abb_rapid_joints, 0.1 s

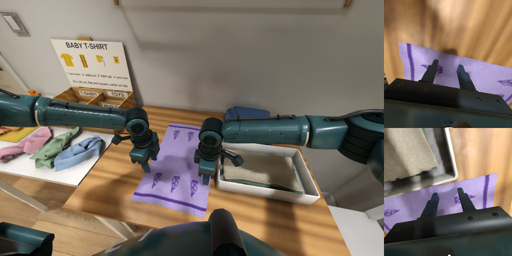R joints 85 12 -104 96 83 -76 -2, 396 10 819, -1 -1 -100, -100 5 1, 47. L joints 94 52 -116 113 84 -68 -31, 405 225 820, 0 0 -100, 100 -5 0, 47. Torso joints 360. Base. Head 10 42. Camera 112 14 1295, 73 13 -67, 17 -98 0
T_ROB_R: MoveAbsJ [84.9,12.3,-103.8,96.4,83.5,-76.4,-1.6], vmax, fine, tool0;
T_ROB_R: g_MoveTo 46.7;
T_ROB_L: MoveAbsJ [94.4,51.6,-116.0,112.8,83.6,-68.3,-31.1], vmax, fine, tool0;
T_ROB_L: g_MoveTo 46.7;
Set_torso [359.8];
Set_base [0.0,0.0,0.0];
Set_head [10.0,41.9];

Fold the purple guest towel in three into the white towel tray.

T_ROB_R: MoveAbsJ [83.6,11.9,-105.3,94.7,82.3,-74.6,-2.4], vmax, fine, tool0;
T_ROB_L: MoveAbsJ [92.1,50.5,-116.4,110.9,82.0,-66.5,-31.1], vmax, fine, tool0;
Set_torso [363.1];
Set_base [0.1,0.1,0.0];
